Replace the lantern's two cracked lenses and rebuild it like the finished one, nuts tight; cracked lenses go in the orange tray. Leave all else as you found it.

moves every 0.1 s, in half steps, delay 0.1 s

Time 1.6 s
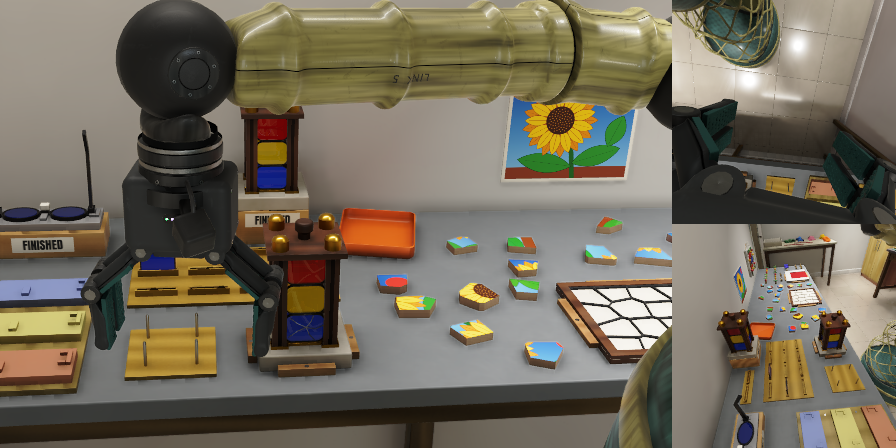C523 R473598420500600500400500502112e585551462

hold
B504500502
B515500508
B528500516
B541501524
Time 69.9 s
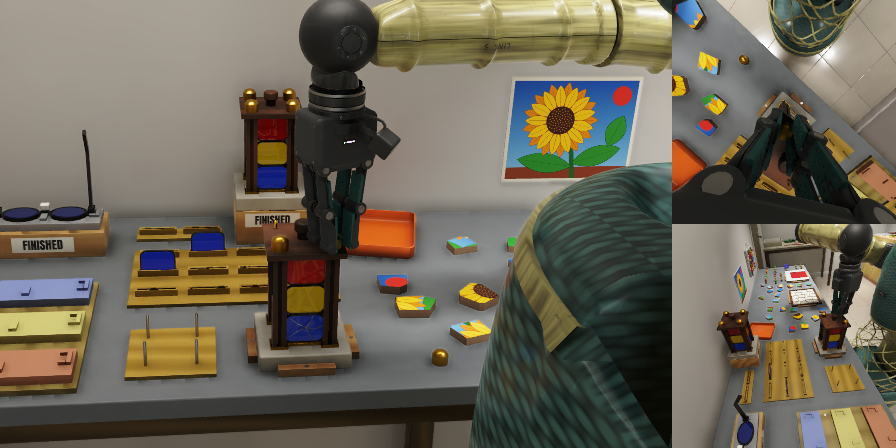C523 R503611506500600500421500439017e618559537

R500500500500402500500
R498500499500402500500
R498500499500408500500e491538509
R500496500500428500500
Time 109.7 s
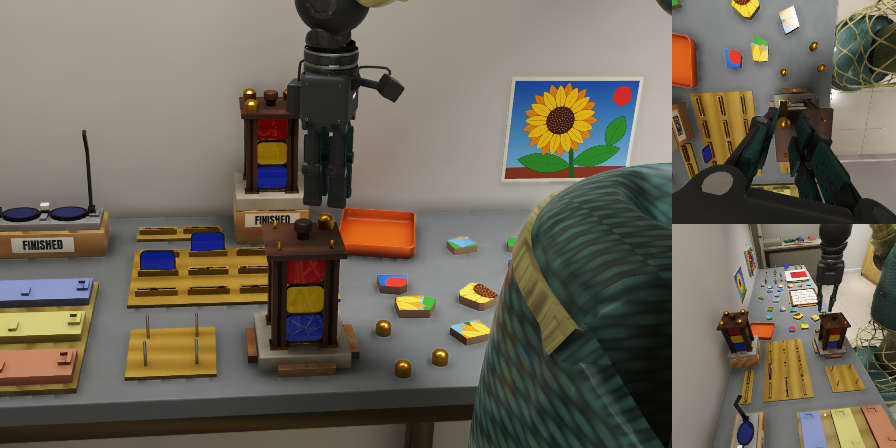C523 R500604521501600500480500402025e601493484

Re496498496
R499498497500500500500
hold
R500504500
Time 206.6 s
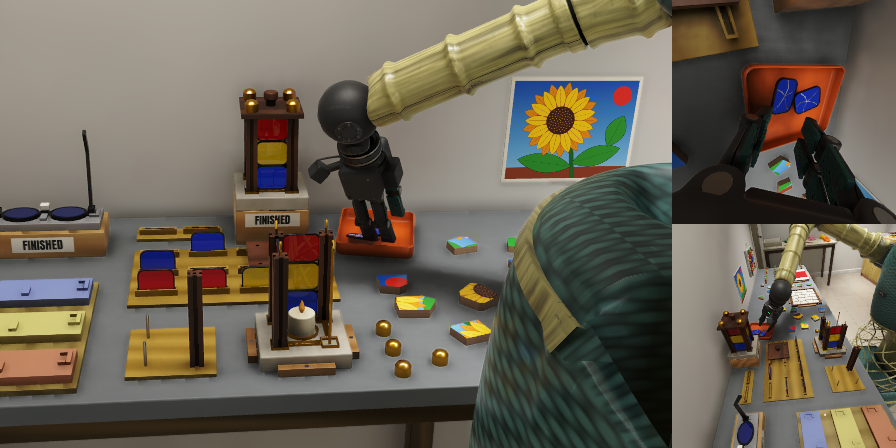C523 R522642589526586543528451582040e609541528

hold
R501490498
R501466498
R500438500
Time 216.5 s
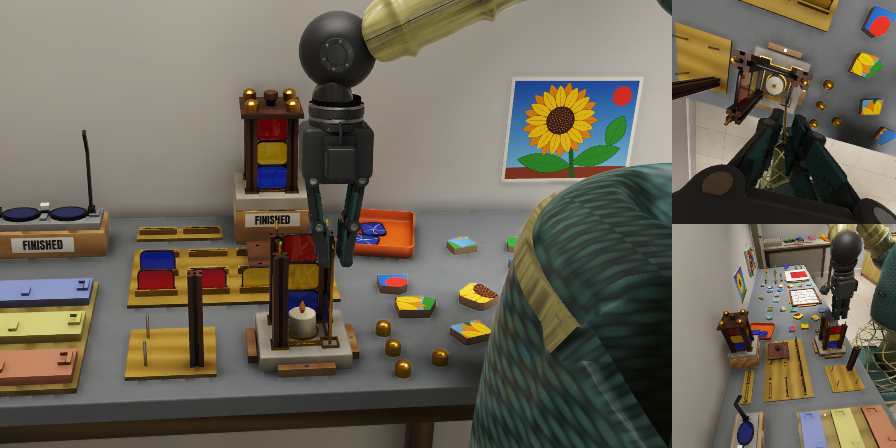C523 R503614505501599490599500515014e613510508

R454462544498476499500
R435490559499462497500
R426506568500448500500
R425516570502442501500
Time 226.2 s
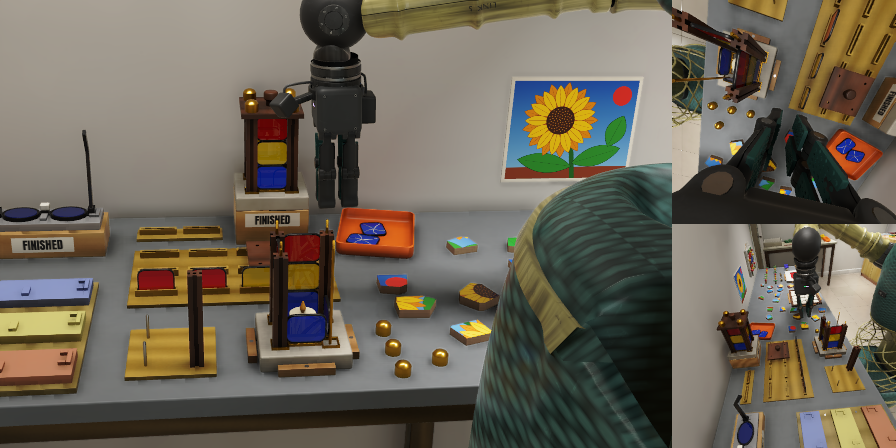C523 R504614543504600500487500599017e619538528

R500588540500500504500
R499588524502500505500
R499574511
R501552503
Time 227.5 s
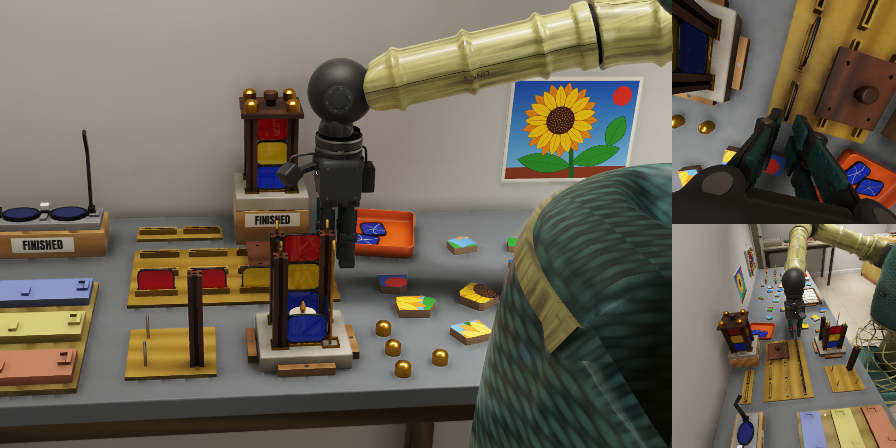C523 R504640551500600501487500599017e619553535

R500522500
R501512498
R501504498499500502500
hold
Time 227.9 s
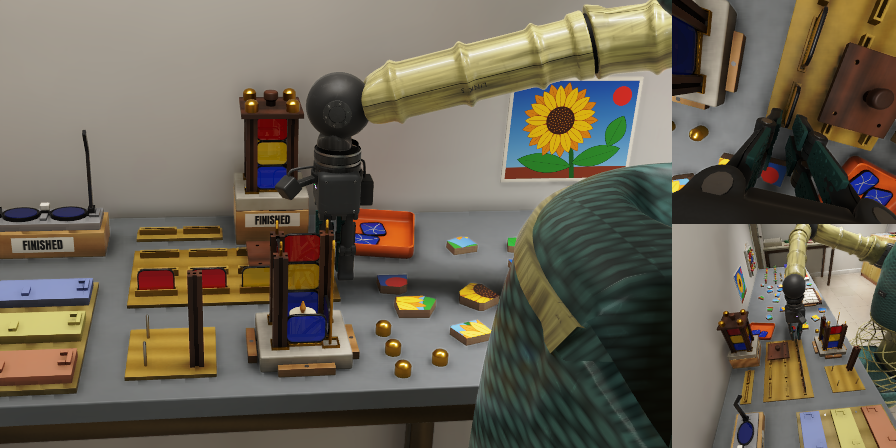C523 R504644551500600500487500599017e618555536

hold
R500498500500500500483
hold
hold
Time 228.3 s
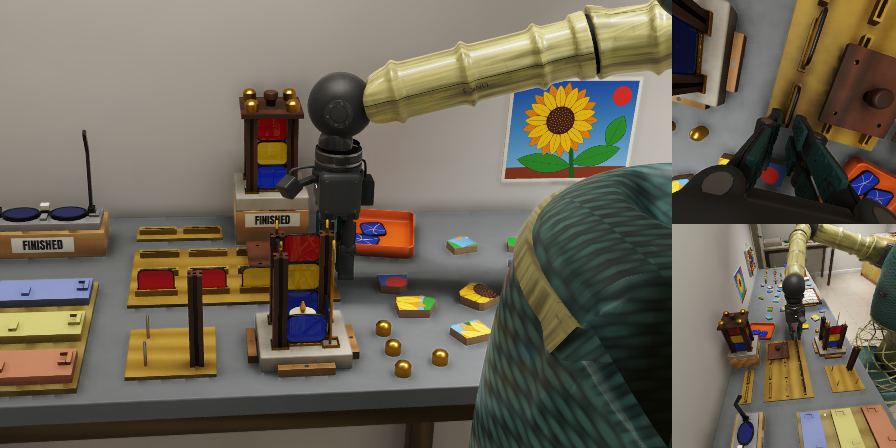C523 R504644551500600500487500599011e619555536

R498500499
hold
hold
R500480500
R500456500500502500500
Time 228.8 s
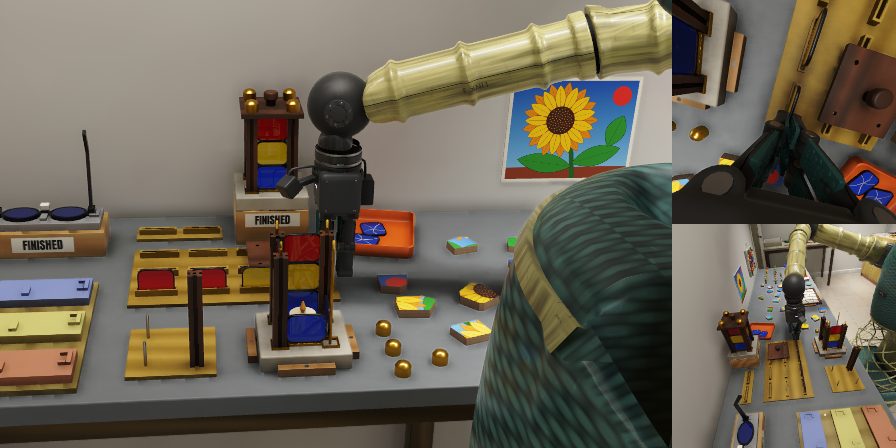C523 R504644551500600500487500599003e619555536

R500432496500512500500
R500418491501528498500
R500406482501548498500
R499404470498566499500
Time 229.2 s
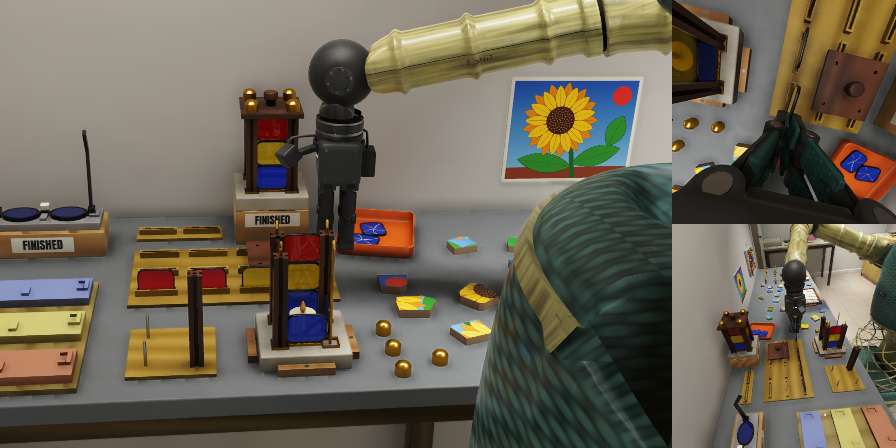C523 R504631550500600500497500600003e620548533

R499412457498572499500
R499420444500574500500
R499430430500574500500
R499438421500574500500
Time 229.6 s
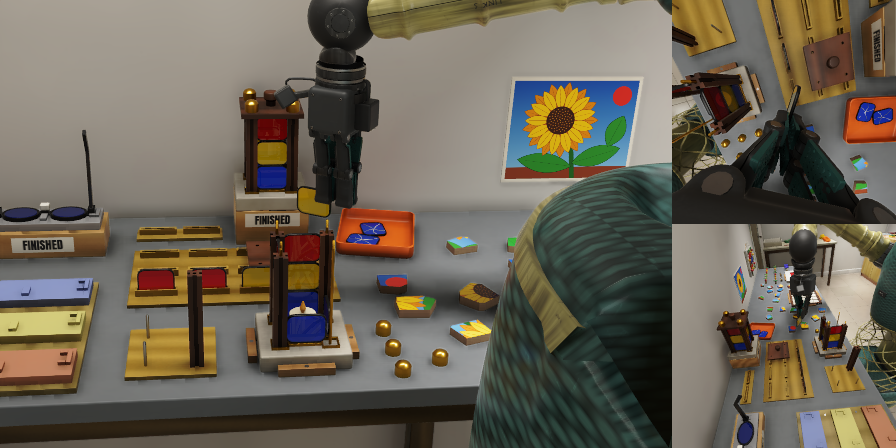C523 R503611541500600500547500588003e620531524

R500450415498574499500
R500460409498574499500
R500470409498572499500
R500484413498564499500
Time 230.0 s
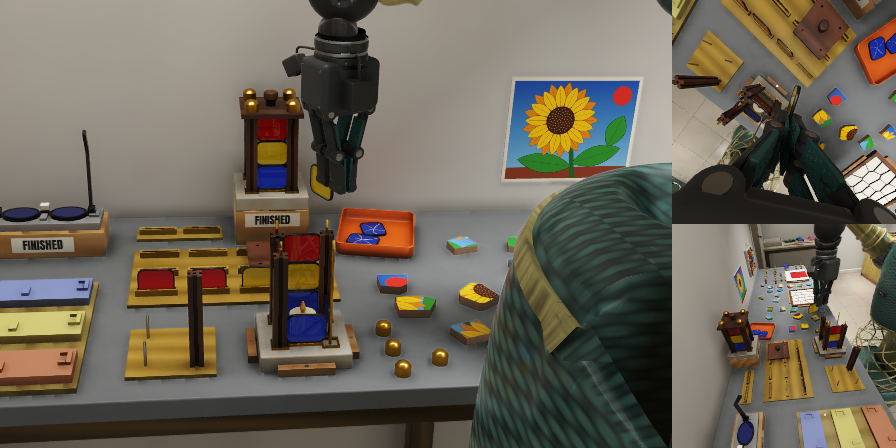C523 R503600523500600501587500550003e619514512

R500508428500548500500
R500530451500530500500
R500538473
R500534491
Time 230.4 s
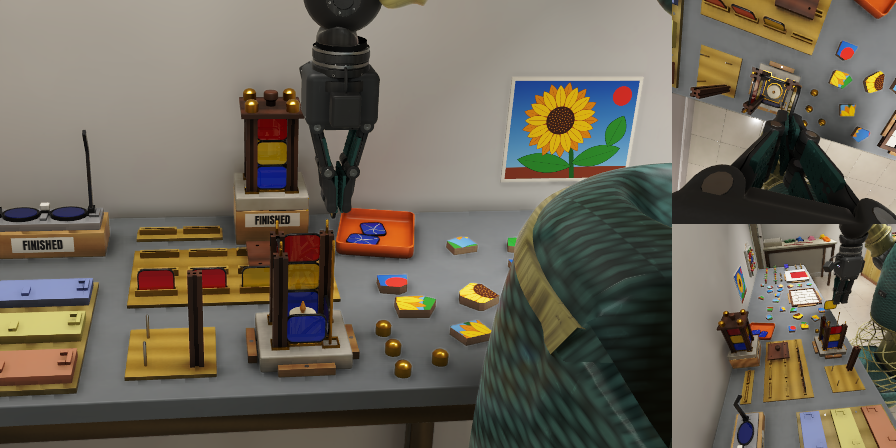C523 R503601507500600501599500515003e616504502

R500520500
hold
R500500500500502500500
hold
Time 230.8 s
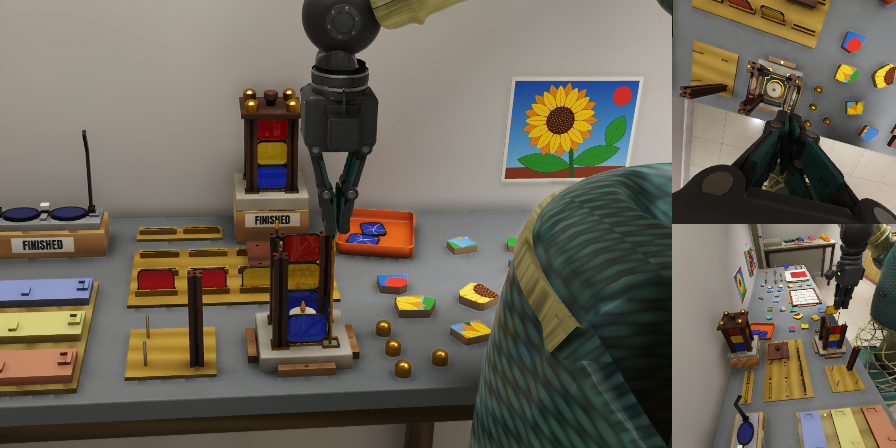C523 R503606506500600500599500514003e615505503

hold
R499510497500498500500
R500522496
R499526497
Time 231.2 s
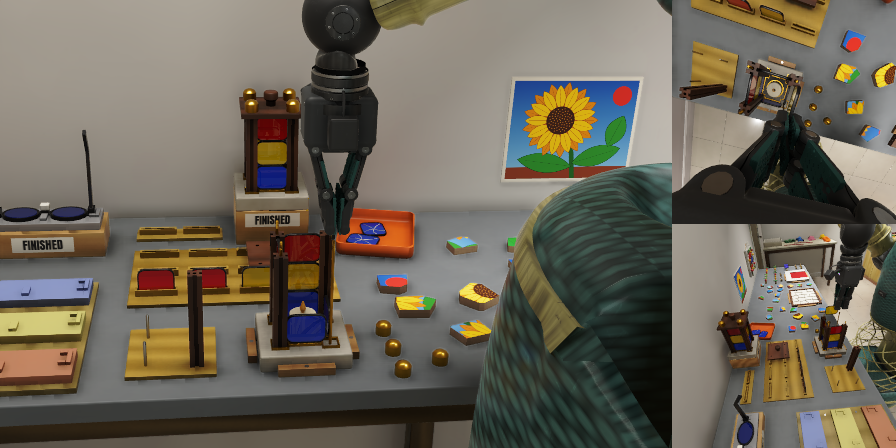C523 R503606506500600500599500514003e615505503

R501524498
R501526498
R498530499
R498546499
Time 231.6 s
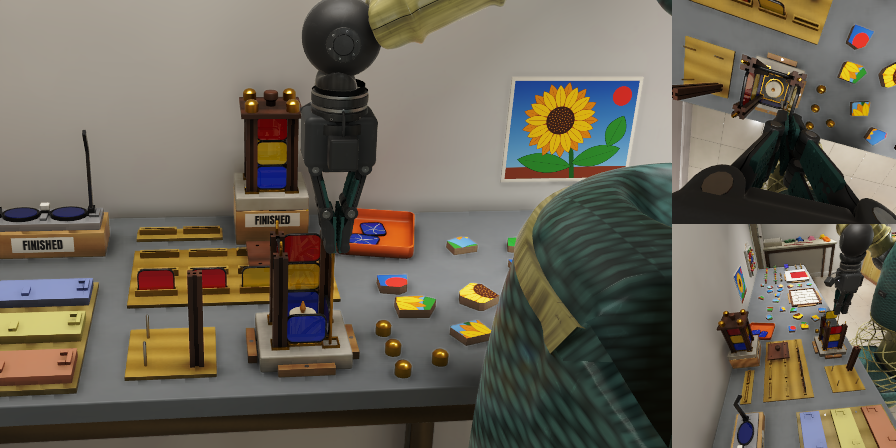C523 R503612505500600500599500514003e613507504

R500562500
R502558501
R500542500
R500528500
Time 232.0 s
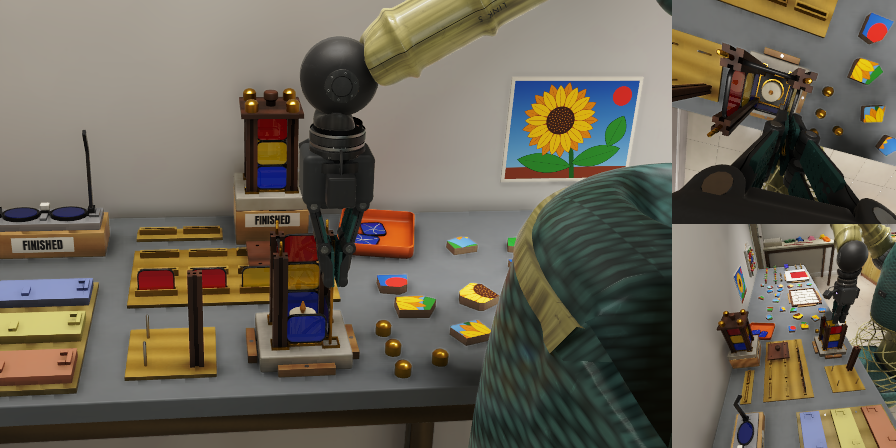C523 R503624505500600500599500514003e609510507

R500520500
R500510500
R500502500
hold
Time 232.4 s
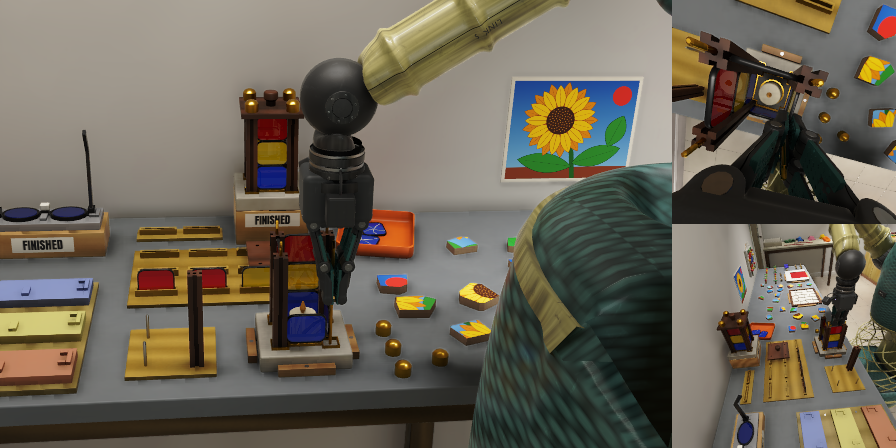C523 R503629506500600500599500514003e607512508

R500500500
R500500500500500500510
R500500500500500500508
hold
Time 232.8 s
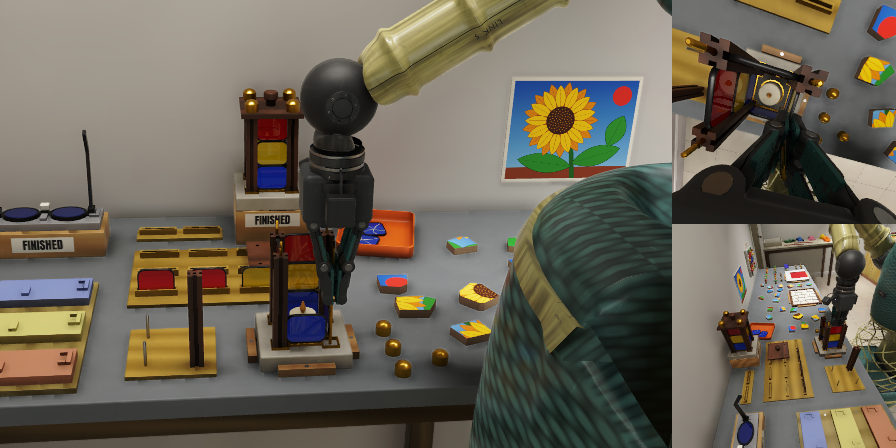C523 R503629506500600500599500514005e607512508

hold
R500494500
R500470500
R500444500
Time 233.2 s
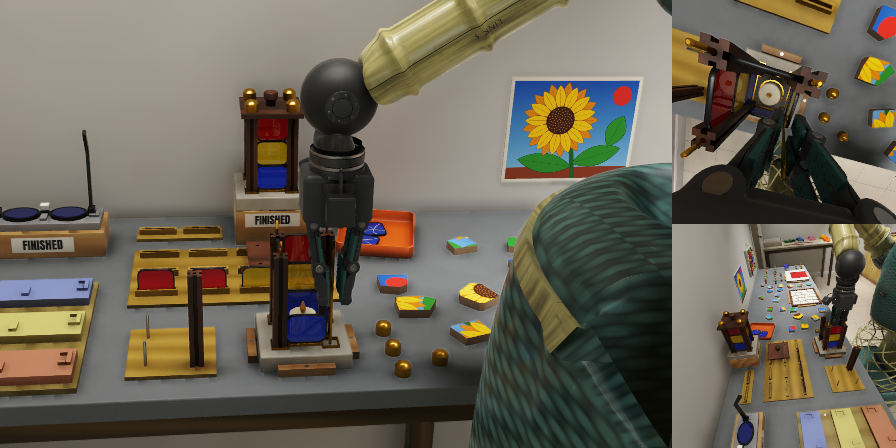C523 R503628506500600500599500514014e607512508

R498418499
R496406503500498500503
R492418521500490500500
R483444543500476500500
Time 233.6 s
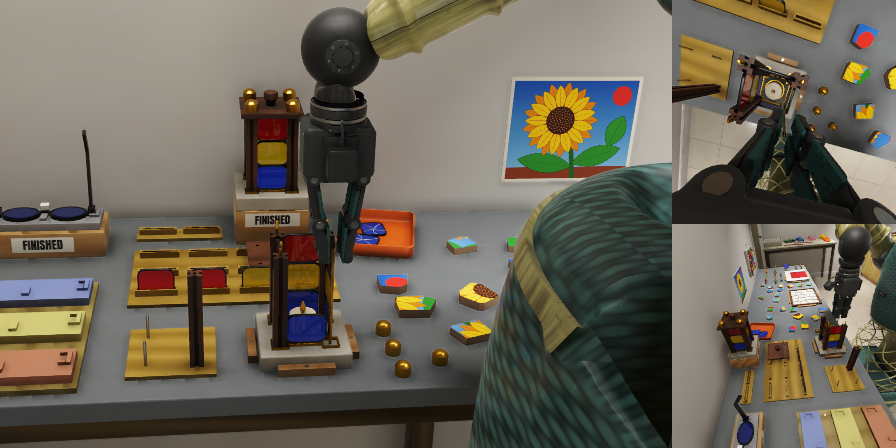C523 R503612506500600500599500515014e613507505

R471474573498452499500
R460492594498430499500
R458508604500418500500
R457520601502414501500
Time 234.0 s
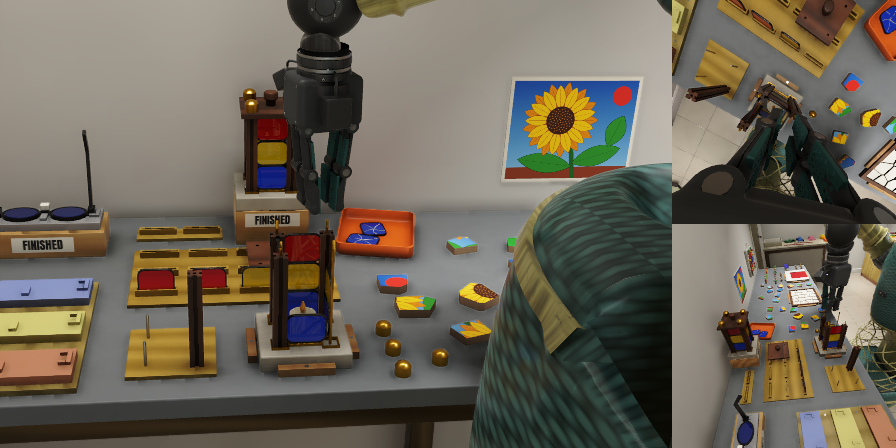C523 R497604520500600500589500546017e613516512

R460540594502414501500
R465560585502414501500
R473582569502414501500
R478596549502416501500
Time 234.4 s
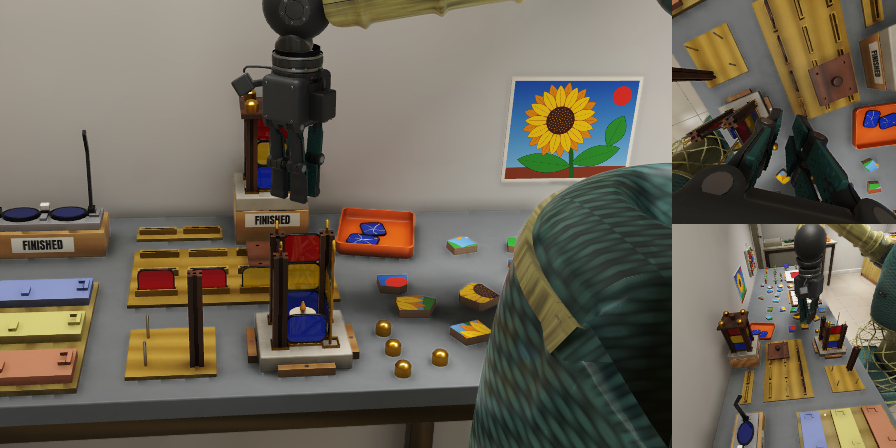C523 R489611540500600499543500590017e607535525

R486598529502428501500
R492594516502444501500
R496574507502468501500
R499550502500488500500
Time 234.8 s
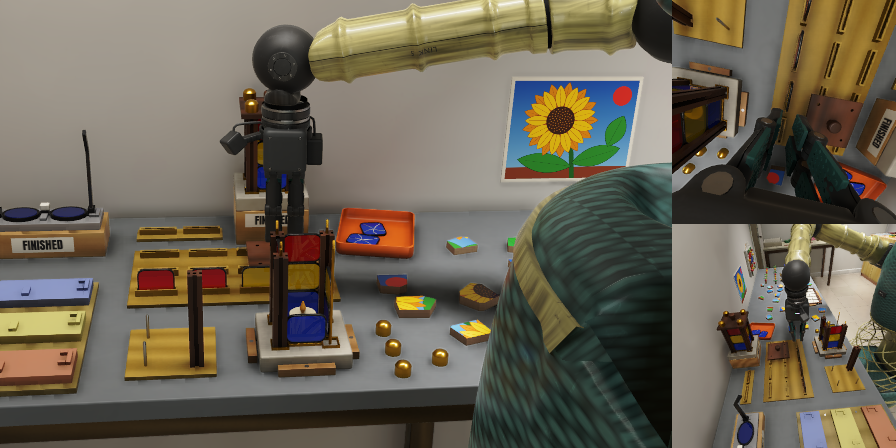C523 R486631548500600500492500600017e603552533

R499524497
hold
R500500500502500501500
hold
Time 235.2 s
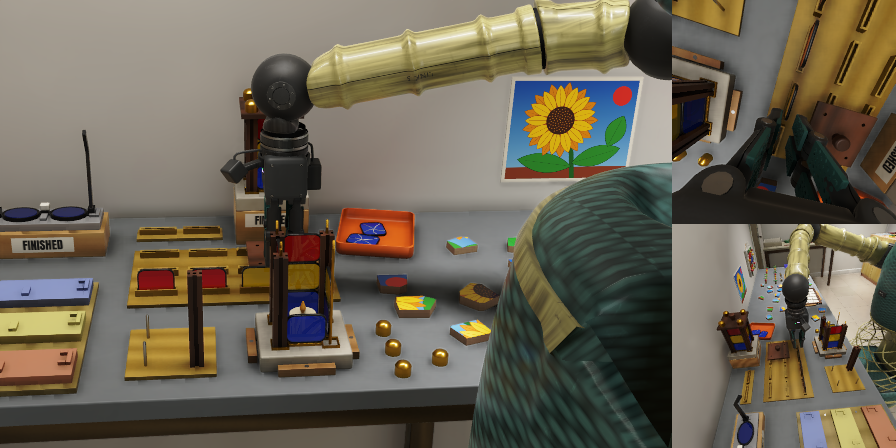C523 R486638549500600500486501599017e602556534

R500502500
R500512500
R499524497
R499526497
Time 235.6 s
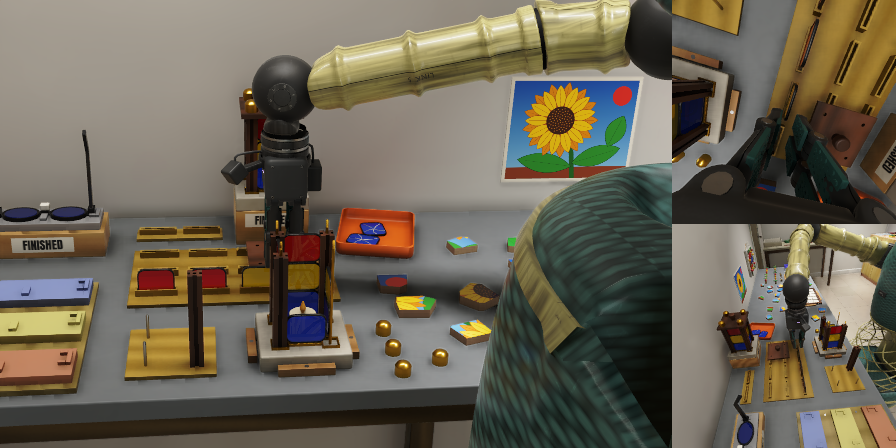C523 R486639549500600500486500599017e602556534

R500522500
R500512500e498500499
hold
hold
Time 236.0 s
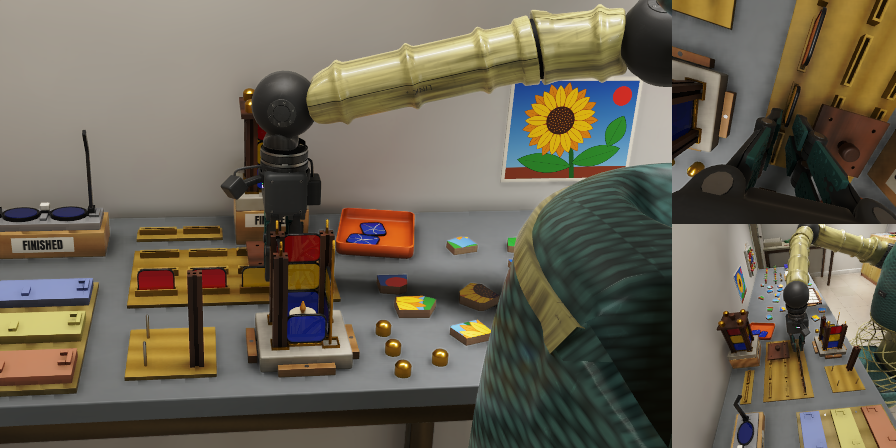C523 R486644549500600500486500599017e602558535

R500500500
R500500500500500500483
hold
hold
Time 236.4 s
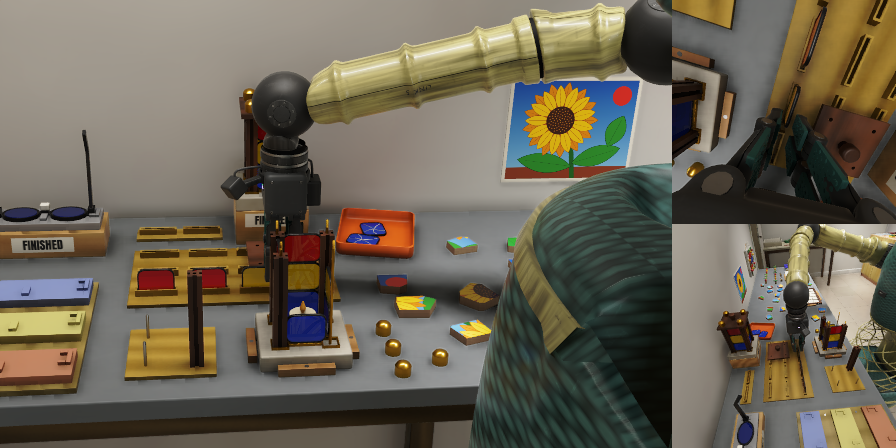C523 R486644549500600500486500599017e601558534

hold
hold
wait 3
R500480500
R500456500
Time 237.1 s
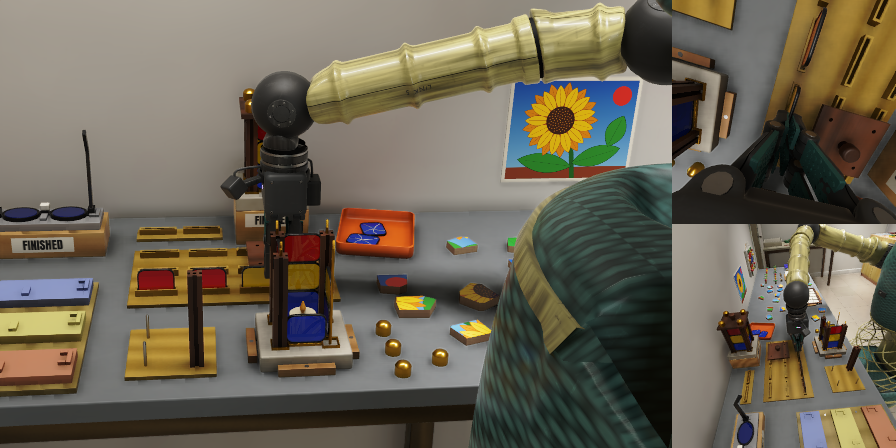C523 R486644549500600500486500599003e601558534

R502430496
R504416493
R506408483
R511406472
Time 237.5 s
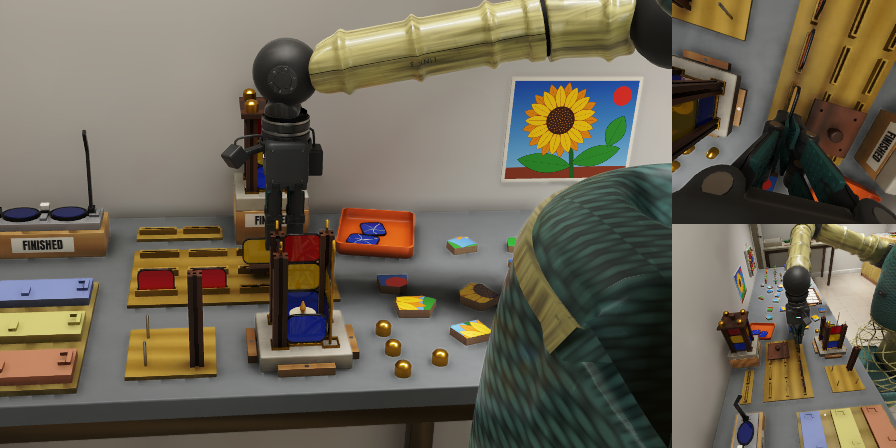C523 R486630548500600500486500599003e603551532

R517414457
R521420448
R525430436
R529440427
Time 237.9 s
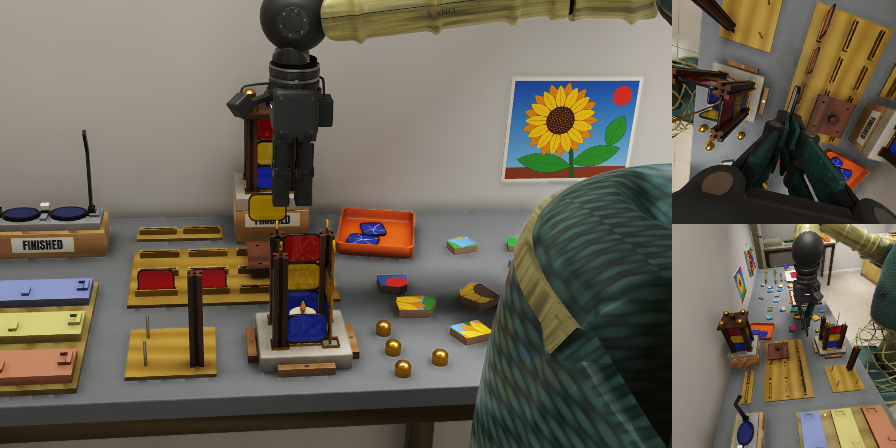C523 R490611539500600501486499599003e609540528

R533452420
R533460416
R534470412
R534482412
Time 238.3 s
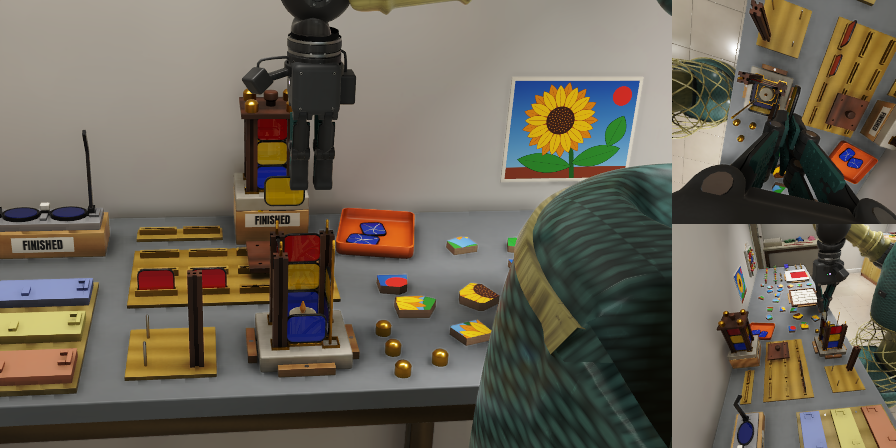C523 R496600522500600501486499599003e616531524

R529508427
R521532448
R511540474
R504534493
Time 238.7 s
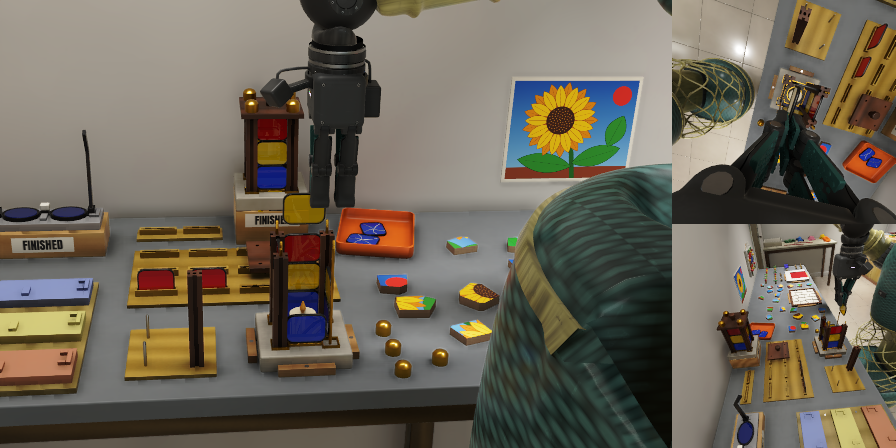C523 R502601507500600501486499599003e620526521

R500520500
hold
hold
hold
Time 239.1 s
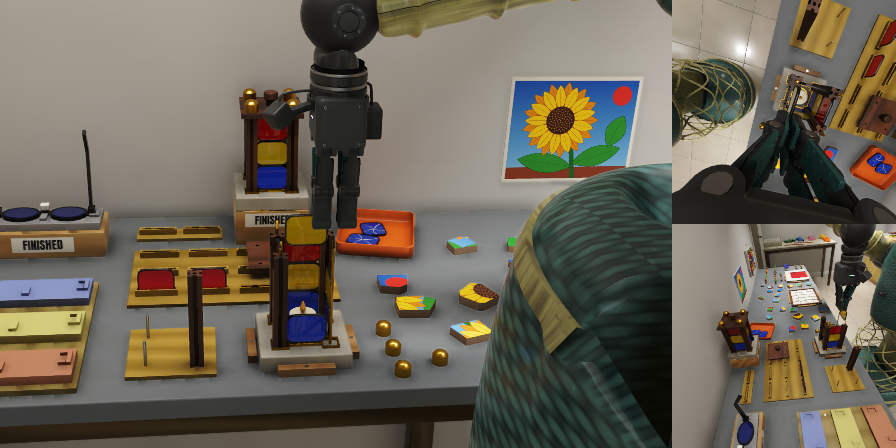C523 R503605506500600500486500599003e620528522

R501512498
R503522499
R503526499
R503524499
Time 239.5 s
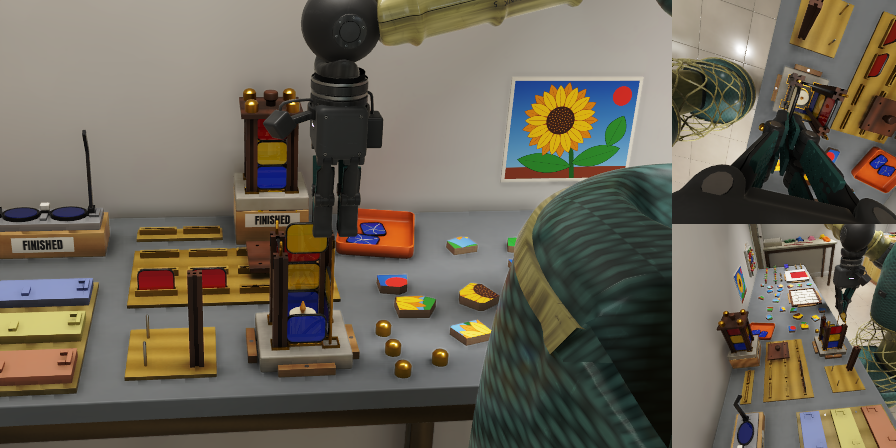C523 R503609506500600500486500599003e620529523

R500526500
R500530500
R500546500
R500560500
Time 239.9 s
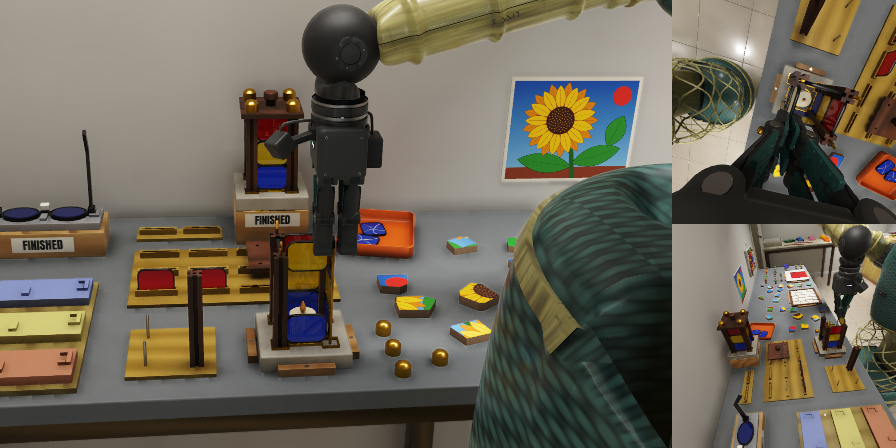C523 R503615506500600500486500599003e619531524

R499558497
R498544499
R499530497
R498520499
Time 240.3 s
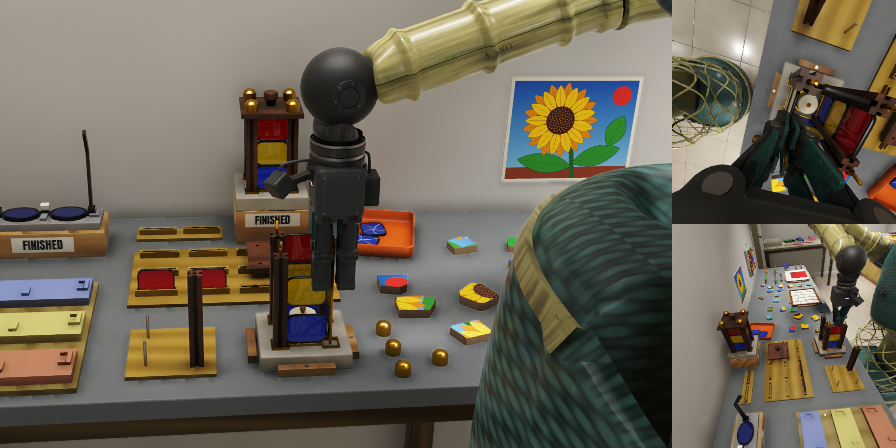C523 R503626506500600500486500599003e617535527

R500510500
R500504500
hold
hold
R498498499498500499510
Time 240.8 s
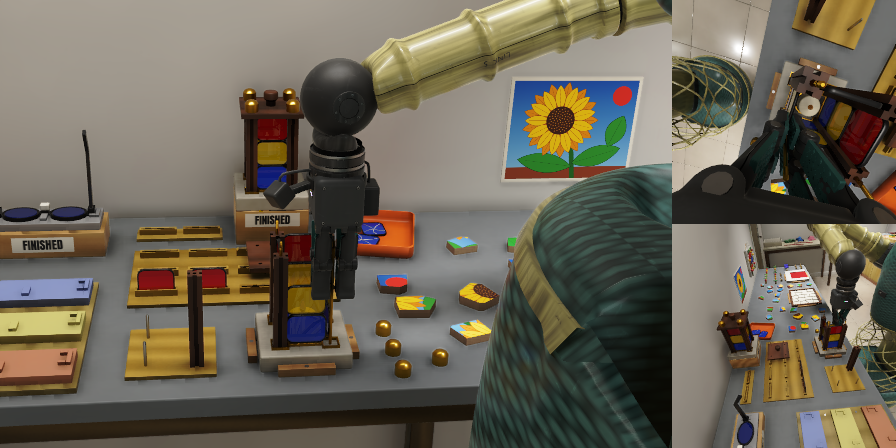C523 R503629506500600500486500599003e616537527

R501498498498500499508
R500500500500500500500
R500500500
R500496500
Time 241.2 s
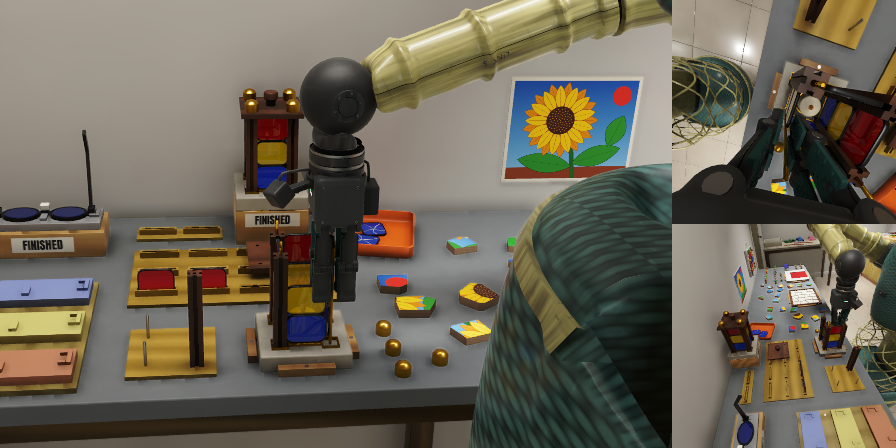C523 R503628506500600500486500599014e616537527

R500476500
R500450500
R500424500
R497408501
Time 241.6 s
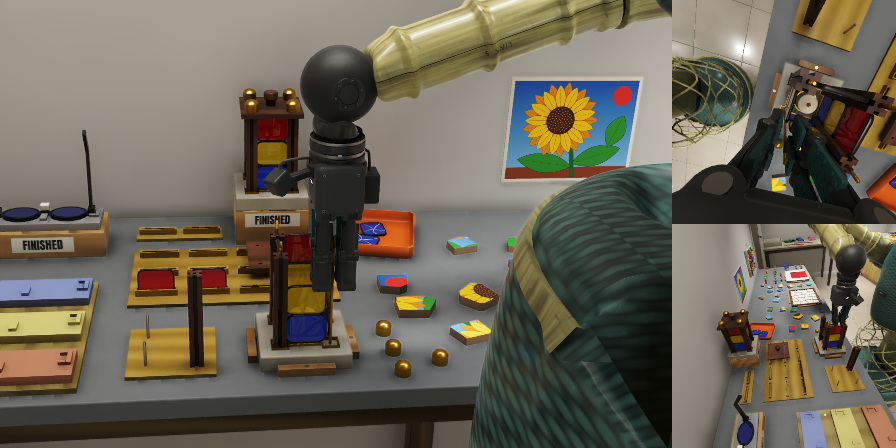C523 R503623506500600500486500599014e617535526

R488414512
R476432526500500500503
R456462548
R440486567
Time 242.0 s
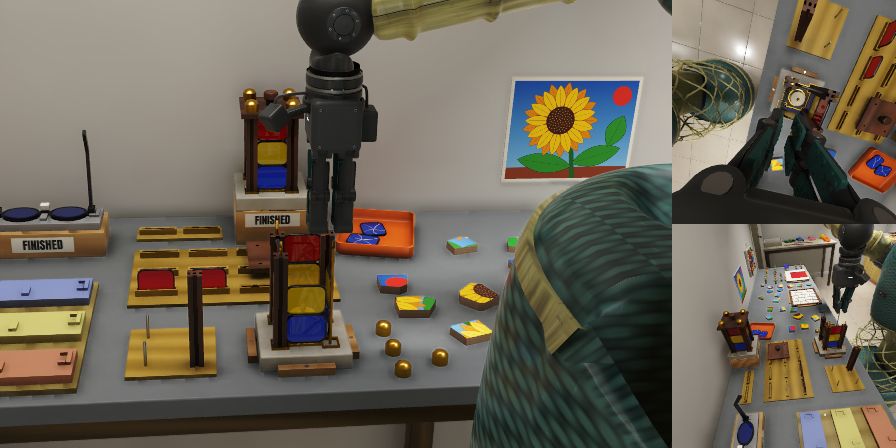C523 R501605508500600500486500599017e618529523

R434508575
R432518576
R434528575
R435534573
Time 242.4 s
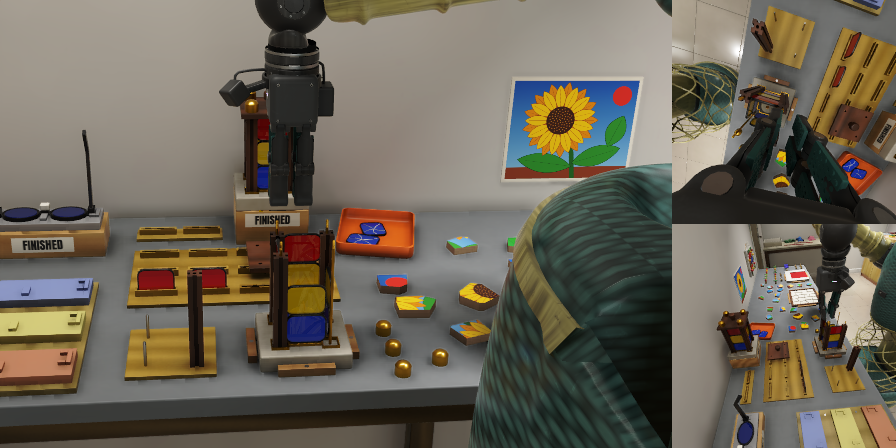C523 R487605523500600499486501599017e607534524

R440546568
R444558564
R453574555
R461584543
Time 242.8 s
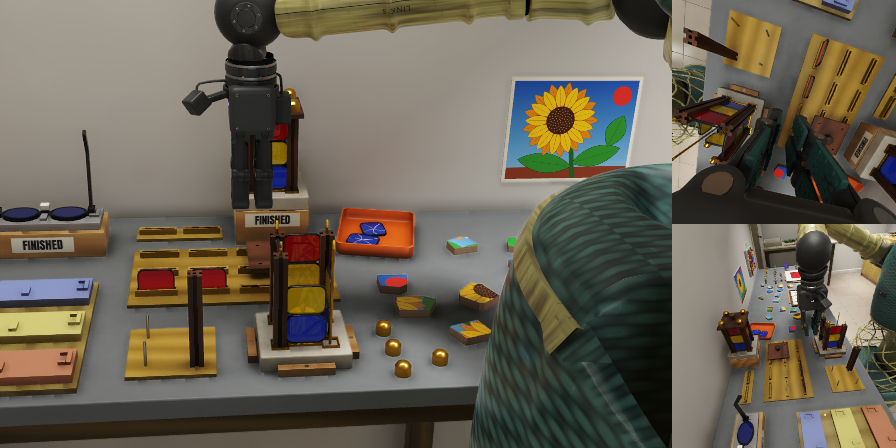C523 R475614539501600499486501599017e593544526

R472590529
R485586517
R493568505
R498546504
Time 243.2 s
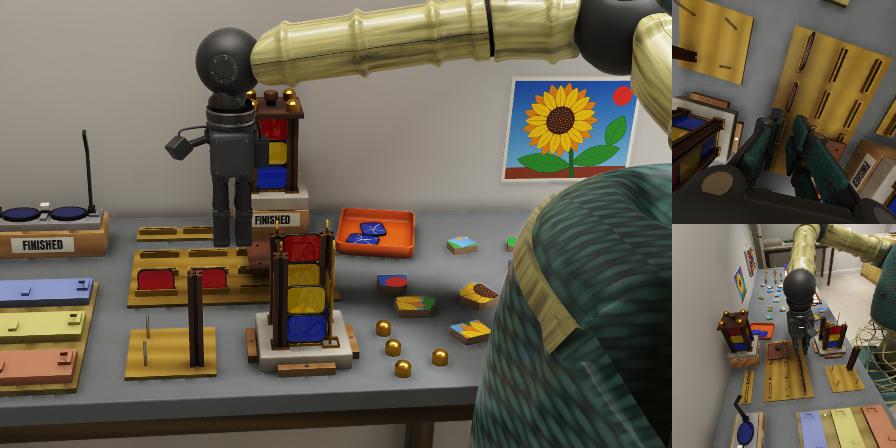C523 R468632546500600499486501599017e585555529

R500522500
hold
hold
hold
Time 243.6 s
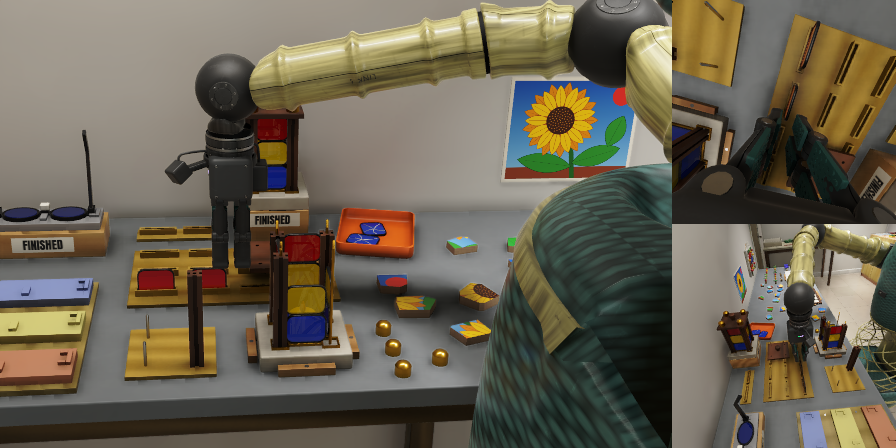C523 R468638546500600500486500599017e585558530

R500512500
R500524500
R500528500
R500522500
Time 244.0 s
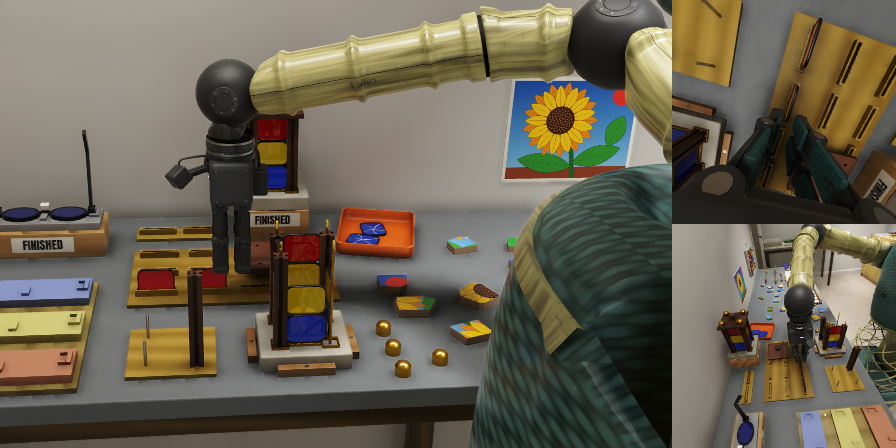C523 R468640546500600500486500599017e585559530

R500512500
hold
hold
R501500498500500500483
